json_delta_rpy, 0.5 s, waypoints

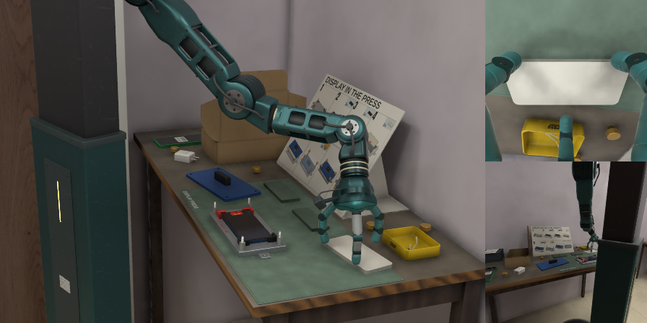R 245 -512 32, 5 -1 -100, 69 72 3, 110, tips 0 -63 153, 55 32 153, -55 31 153. Base. Camera -915 -1381 731, 65 68 -34, 73 -68 2

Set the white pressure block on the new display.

{"arm": {"position": {"x": 0.5, "y": -0.2, "z": -20.2}, "rotation": {"roll": -0.2, "pitch": -0.1, "yaw": 0.0}, "thumb": {"thumb_x": 0.0, "thumb_y": 0.2, "thumb_z": 0.0}, "index": {"index_x": 0.3, "index_y": 0.0, "index_z": 0.0}, "middle": {"middle_x": -0.1, "middle_y": 0.5, "middle_z": 0.0}}}
